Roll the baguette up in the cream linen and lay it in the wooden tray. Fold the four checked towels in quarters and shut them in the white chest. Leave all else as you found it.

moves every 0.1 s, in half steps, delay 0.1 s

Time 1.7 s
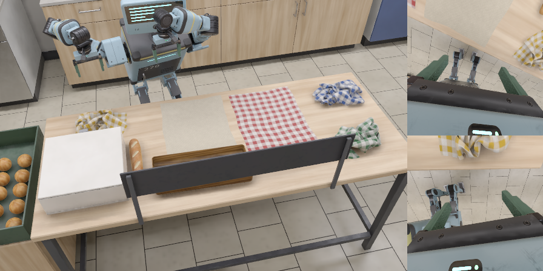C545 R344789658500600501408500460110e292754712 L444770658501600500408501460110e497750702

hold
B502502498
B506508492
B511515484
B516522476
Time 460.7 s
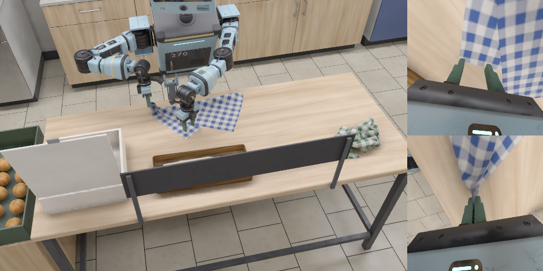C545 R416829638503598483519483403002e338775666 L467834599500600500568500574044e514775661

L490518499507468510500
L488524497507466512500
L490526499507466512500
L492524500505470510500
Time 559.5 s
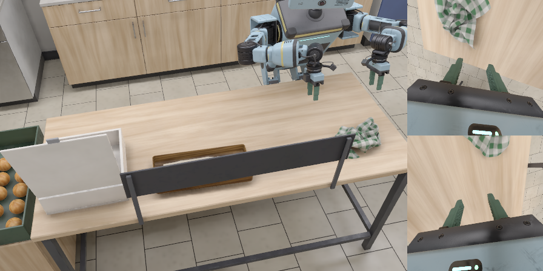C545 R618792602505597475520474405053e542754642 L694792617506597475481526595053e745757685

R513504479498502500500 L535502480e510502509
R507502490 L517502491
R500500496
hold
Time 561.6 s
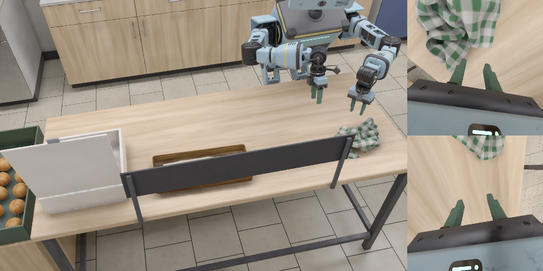C545 R620793598505597474519474405050e546754641 L672821604502600494423505563038e720770669

L471544486504482502500
L477538489504482502500
L482528491504480502500
L488520493506482502500
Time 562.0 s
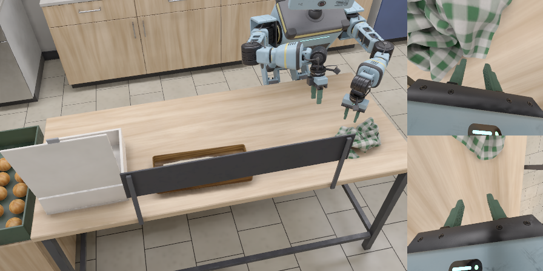C545 R620793598505597475519474405050e546754641 L666830601501600498414501551038e712775666

L494508498504490500500
L498502500500496500500
hold
hold
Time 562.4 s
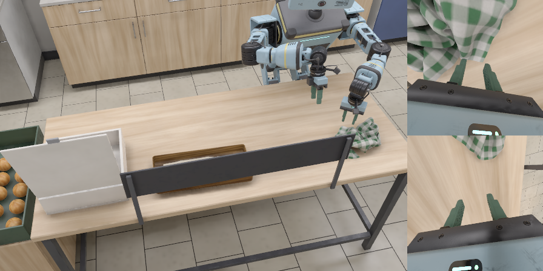C545 R620793598505597475519474405050e546754641 L665832601500600500411500545038e708777665

L498508500
L496518498
L494528498e490508499
L494534496
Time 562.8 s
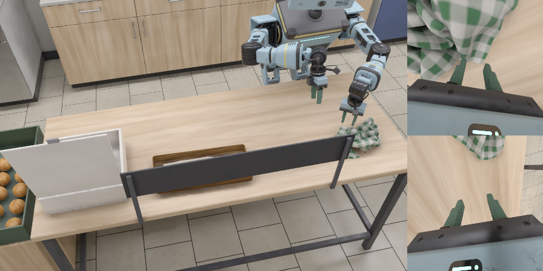C545 R620793598505597475519474405050e546754641 L664835601500600500411500545038e708778665

L494534496
L496532498
L498520498
L500516500
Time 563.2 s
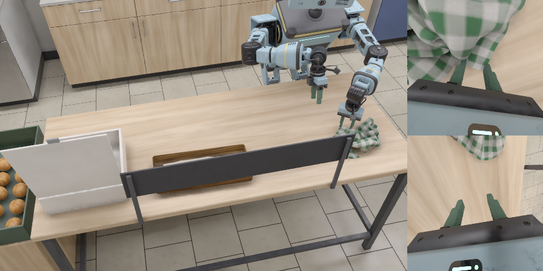C545 R620793598505597475519474405050e546754641 L663841600500600500411500545038e706781665

L500512500
L500506500
L500502500
hold
hold
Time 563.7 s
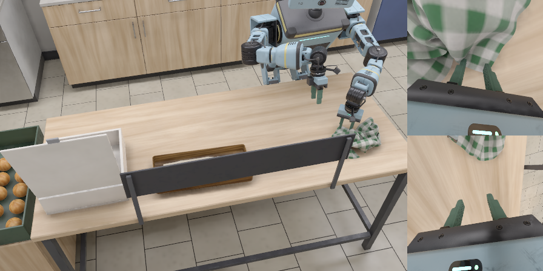C545 R620793598505597474519474405050e546753641 L663843600500600500411500545038e706782665

L500504500
hold
L500504500
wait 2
L500506500500500500490
L500506502500500500490
L502504502500500500490
hold
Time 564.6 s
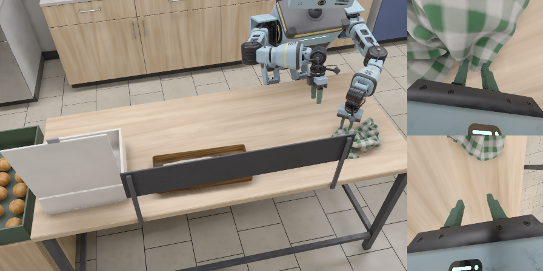C545 R620793598505597474519474405050e546753641 L663843600500600499411500545028e706782665

L502506502502500500493
hold
L502506502500500500490
L502506504500500500490
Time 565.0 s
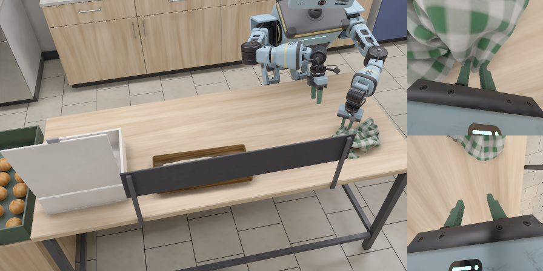C545 R620793598505597474519474405050e546753641 L663843600500600500411500545014e706782665

L502506502502500500503
hold
hold
hold
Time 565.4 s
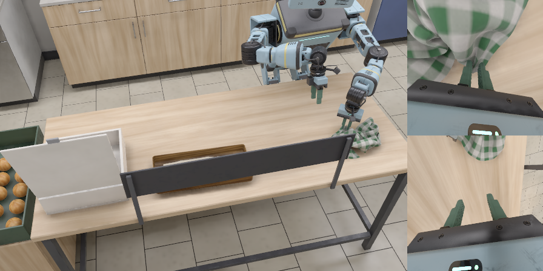C545 R620793598505597474519474405050e546753641 L663843601499600500411500545014e706782665

L502506502500500498493
L502506502500500498493
L502506502500500500493
hold
hold
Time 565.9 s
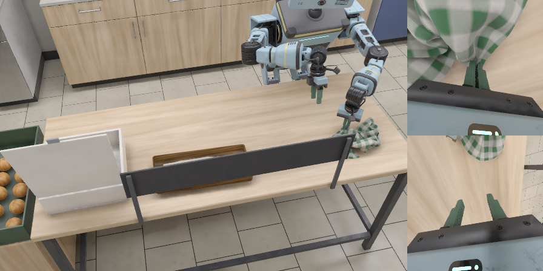C545 R620793598505597474519474405050e546753641 L663843601500600500411500545003e707782665

hold
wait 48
L504498504502504500500
L504490508502506500500
L503476510500506500495
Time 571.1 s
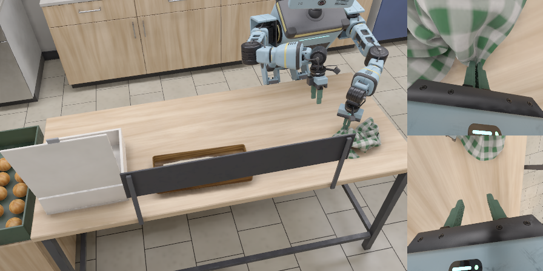C545 R620793598505597475519474405050e546754641 L664843601500600500411500546003e707782666

L503464512500506498500
L503462514500508498500
L501464512500508500500e520476505
L503472510500506500500
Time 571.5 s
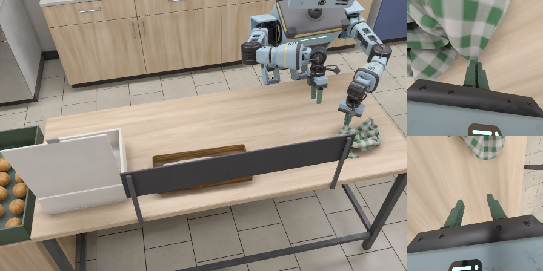C545 R620793598505597474519474405050e546753641 L664837604500600500414500551003e711779666

L504480508502506500500
hold
L500498500
hold
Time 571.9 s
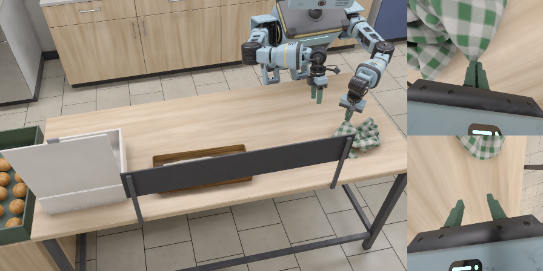C545 R620793598505597474519474405050e546754641 L665832605500600500416500554003e713776666

hold
L502498508
L503496518
L508492530
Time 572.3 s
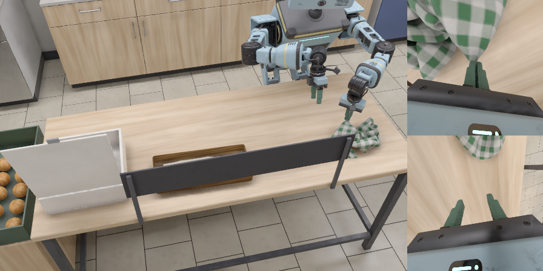C545 R620793598505597475519474405050e546754641 L665832606500600500416500554003e714776666

L510490543
L511488553
L513486561
L516486567e553488523
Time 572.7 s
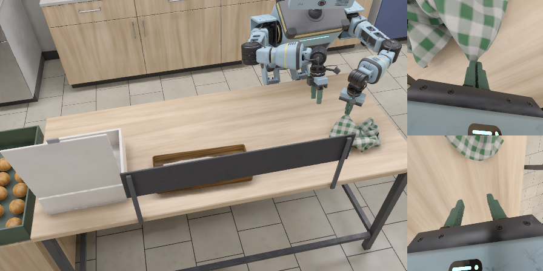C545 R620793598505597475519474405050e546754641 L667830614500600500416500554003e722776669

L516490569
L516492567
L517496563
L517498561502502500500
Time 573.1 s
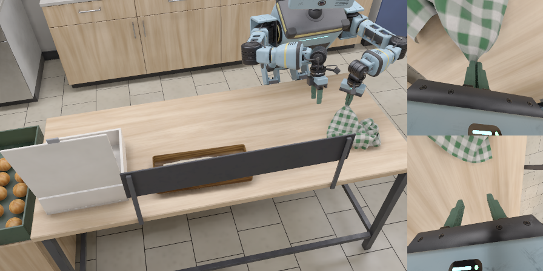C545 R620793598505597475519474405050e546754641 L671827629500600500416500554003e734774675

L519500561
L523502563502502500500
L526502568504502500500e544496534
L528502572
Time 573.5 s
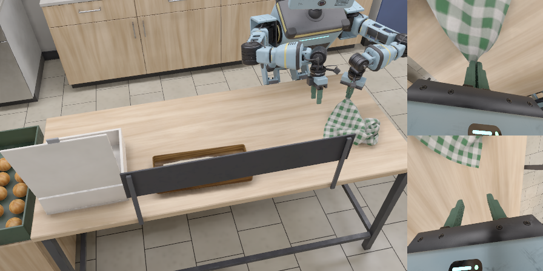C545 R620793598505597475519474405050e546754641 L676827644500600501417500555003e743775681

L528502572
L528504574504502500500
L528502570
L526502566504502502500
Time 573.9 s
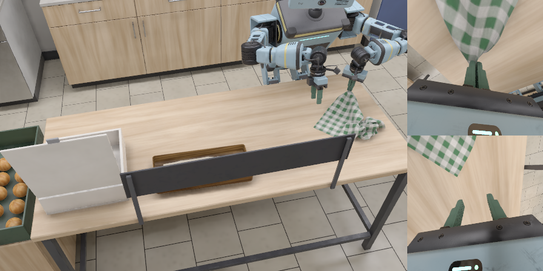C545 R620793598505597475519474405050e546753641 L682828660500600502417499556003e752774689

L525502559
L521502549502502500500
L518502541502502500500
L512502529504502500500
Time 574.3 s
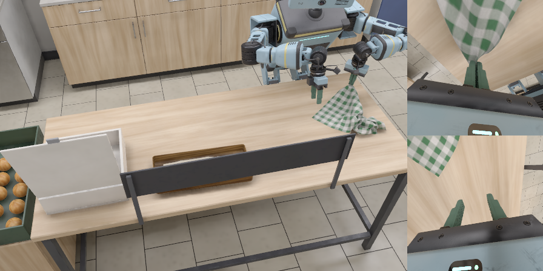C545 R620793598505597475519474405050e546753641 L687828672499600504418497557003e760775698

L509502519
L504500508
hold
L500500500
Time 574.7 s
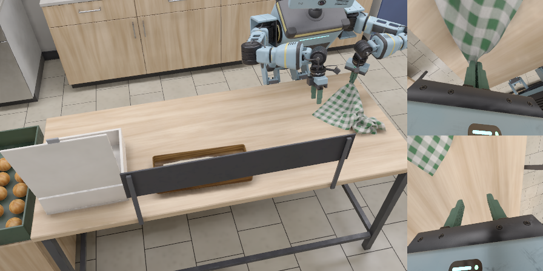C545 R620793598505597475519474405050e546753641 L689828675499600505418496557003e762776701

hold
R502502502500498500497
R504508508504490502500
R507516516508482504500
R514530529510478507500
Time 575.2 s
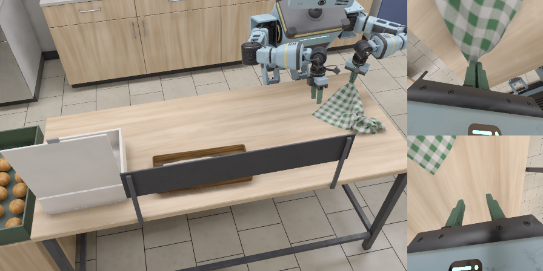C545 R621794599505597477524476406047e546754641 L689828675499600505418496557003e762776701

R522542539510476507496
R527550548508476506500
R529556554508476506500
R527562554510476507500
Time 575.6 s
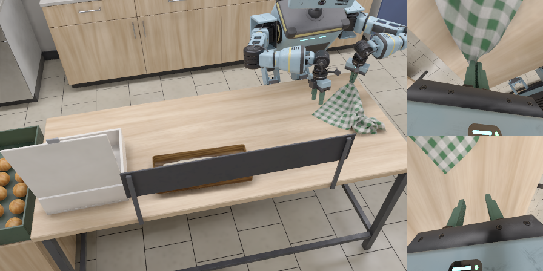C545 R626804608504599484541484410043e548757639 L689828675499600505418496557003e762776701

R527562552510476505495
R526560545510478505500e523522491
R522556541510478505500 Le500492500
R520552535508480504500
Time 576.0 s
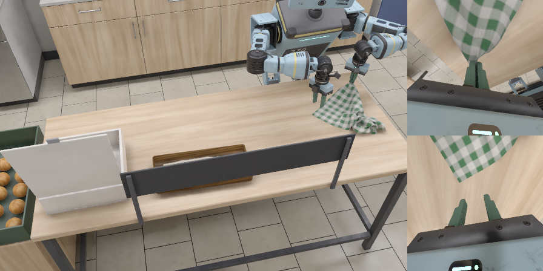C545 R631817618502600492557492418038e552763637 L689828675499600505418496557003e762776701

R517552527506484502500
R515556525506484502500
R515552523506484502500
R511538519506484500500
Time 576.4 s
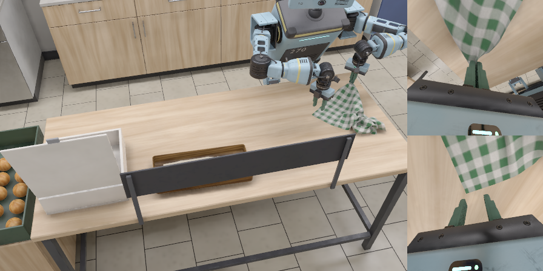C545 R635829625500600497568497426038e556769636 L689828675499600505418496557003e762775701

R507526512506486500500
R504514506
hold
hold
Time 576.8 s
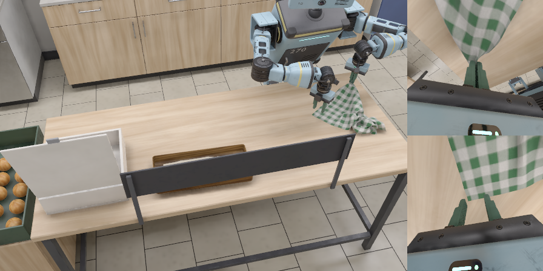C545 R636834627500600500573500432038e559773635 L689828675499600505418496557003e762775701

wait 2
R502514500
R506528502
R508536504
R506536504e508512498
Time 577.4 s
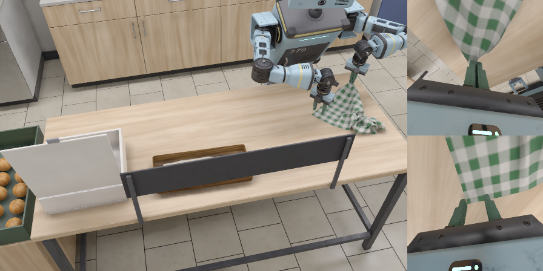C545 R637838627500600500573500432038e559775635 L689828675499600505418496557003e762775701

R502528502
R502516500
R500508500
R500506500
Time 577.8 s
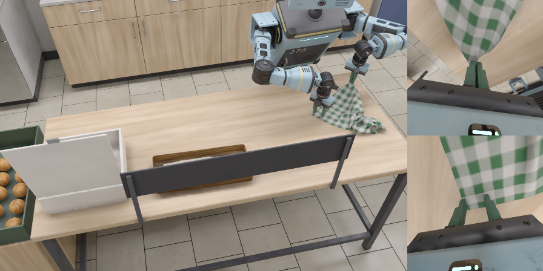C545 R638843628500600500573500432038e560777635 L689828675499600505418496557003e762775701

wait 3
R500502500
R500504500
hold
hold
R500504500500500500490
R500504500500500500490
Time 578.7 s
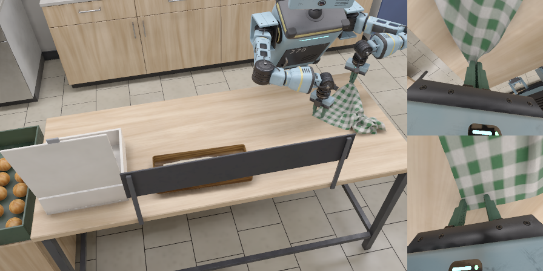C545 R638843628500600500573500432038e560777635 L689828675499600505418496557003e762775701

R498504500
hold
R498504498500500500492
hold
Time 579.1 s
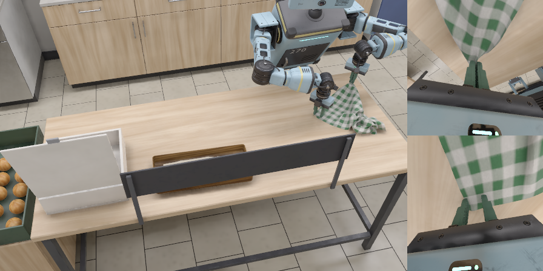C545 R638843628500600500573500432028e560777635 L689828675499600505418496557003e762775701

R498504498500500500490
R498504498
R496504498500500500493
R496504498500500500493
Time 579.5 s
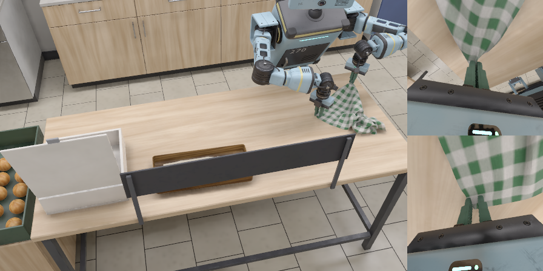C545 R638843628500600500573500432014e560777635 L689828675499600505418496557003e762775701

R498504498500500500495
R498504498500500502495
hold
R498504498500500500500
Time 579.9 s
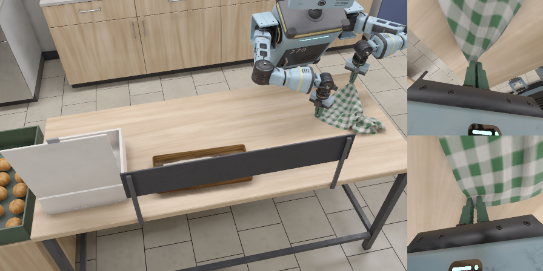C545 R637843627500600500573500432009e560777635 L689828675499600505418496557003e762775701

hold
hold
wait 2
R498496500500502500500 L500498500500502500500
R498486502 L500496498500506500500
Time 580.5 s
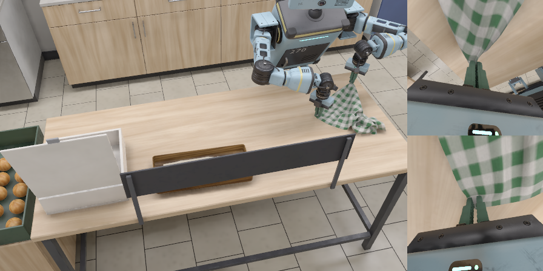C545 R637843627500600500573500432009e560777635 L689828675499600505418496557003e762775701

R498470502500504500500 L500494498498506500500
R500458504 L500492498498506500500
R500452504500502500500 L500490496498506500500
R498450502500504500500 L502488494498508500500
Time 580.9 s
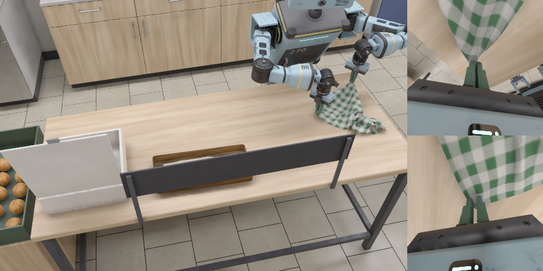C545 R637836628500600500572500430008e559775635 L689827675499600504421497561003e762774701

R496446500500508500500e490466503 L502482492496514498500
R492444500498512498500 L503472490496518498500
R488436497496514498500 L503458488494520498500
R484434497496514498500 L505448486494520498500
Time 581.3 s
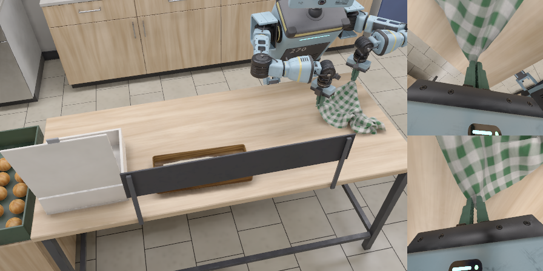C545 R636826628501600499568498426008e557768636 L689823673500600502427499568003e762772701

R482428495496514498500 L505440480494520496500
R480428497498514498500 L505436478494522496500
R480432495498512496500 L505436478494522496500
R480432495496512496500e477462513 L505438476494520496500
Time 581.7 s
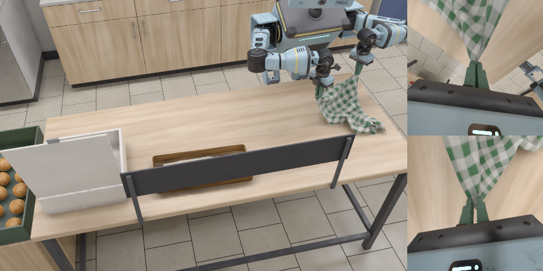C545 R631809627503600496558495419008e553761637 L691808669503600496440505580003e761766700

R480434495492514498500 L504438470492516496500e488466493
R480434493490514497500 L504438466490514495500e486464493
R480432491490512495500 L500436460488514495500e486462493
R479432487488512495500 L499434454488514495500e482448497
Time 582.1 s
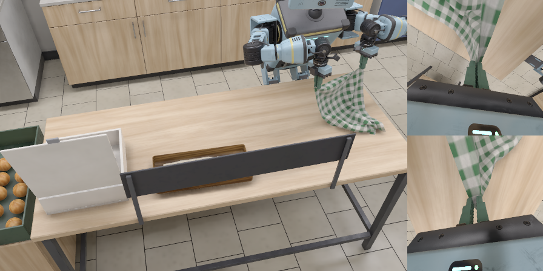C545 R627794625505599489550488414008e548754640 L691794662505599489450512586003e758759699

R479432487488514495500 L497432448488514495500e478448495
R479430487488514495500 L497430446488512495500e473456488
R479432485488512495500 L497432446488512495500e474452495
R479434485488512495500 L495434446488514495500e472450496
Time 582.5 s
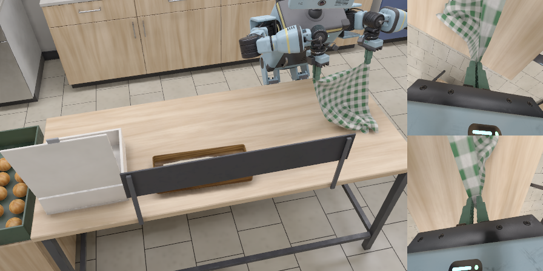C545 R623781623507598481542480411008e544747644 L691781652507598482458520589003e754748697

R481440487488514495500 L495436448486514495500
R483446487488514495500 L495442450486512495500
R485454487488512495500 L496452456486512495500
R487460489488512495500 L496460464488514493500
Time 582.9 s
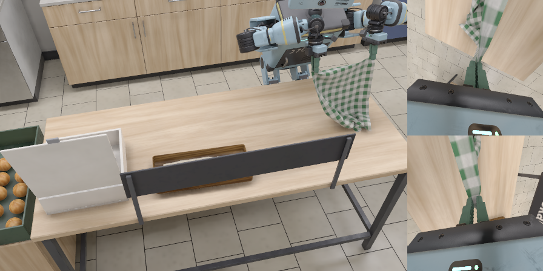C545 R619766619508595471531470410008e542741647 L689766640508595471469530590003e748740695

R492472492488514495500 L497470474488514493500
R496482494488512495500 L497482482488512495500
L499492490492508498500
R500498500498502498500
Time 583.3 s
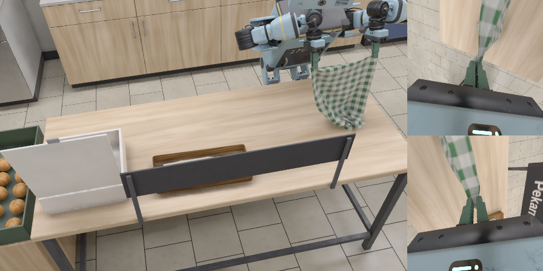C545 R617761618509592463522462410008e540739649 L689761635509593463478538590003e745738694

hold
hold
hold
hold
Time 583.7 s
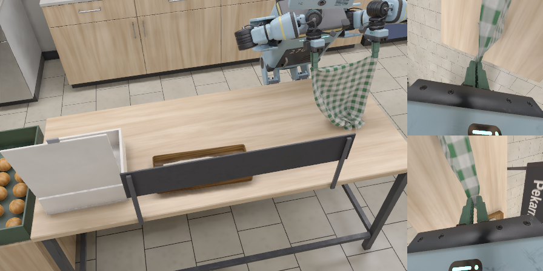C545 R617761618509592462521461410008e540739649 L689761634509592462480539590003e746738694

hold
hold
hold
hold
B492500499
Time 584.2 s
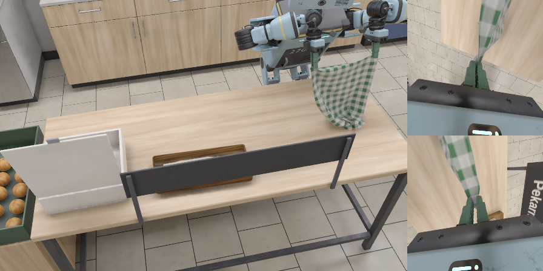C545 R617761618509592462521461410008e540739649 L689761634509592462479539590003e746738694

B477501496
B462501494
L497492514 B451501492
B447501492
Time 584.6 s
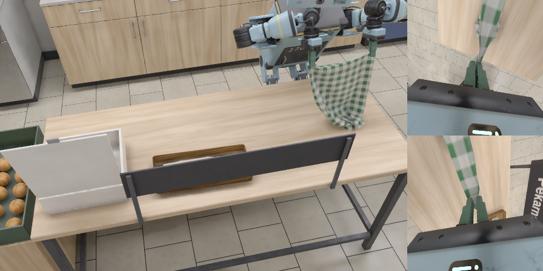C545 R614761625509592462520461410008e537739658 L686761641508592463480538590003e743738701

R498500500 B451502492
B461502494
B477501496
hold
